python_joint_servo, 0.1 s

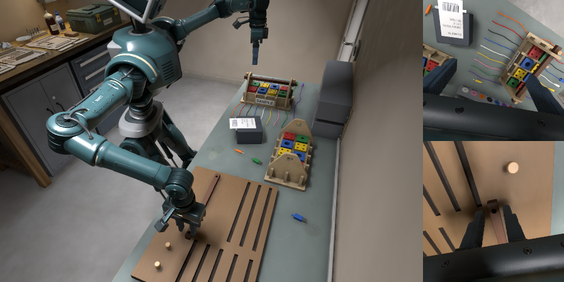R joints 65 102 -86 98 -88 69 100, 289 -577 904, 0 0 -100, -97 24 0, 30. L joints 110 28 -87 88 -72 103 -118, 468 110 1163, 0 0 -100, 0 100 0, 110. Torso joints 426. Base. Camera 437 -974 1599, -12 75 -65, 99 13 -3
right.servo_j([1.132, 1.777, -1.504, 1.709, -1.529, 1.198, 1.742])
right.gripper.move(0.030)
left.servo_j([1.923, 0.495, -1.522, 1.537, -1.262, 1.792, -2.056])
left.gripper.move(0.110)
torso.move(0.426)
base.move(0.000, 0.000, 0.000)

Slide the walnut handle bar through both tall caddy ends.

right.servo_j([1.128, 1.774, -1.507, 1.707, -1.532, 1.191, 1.744])
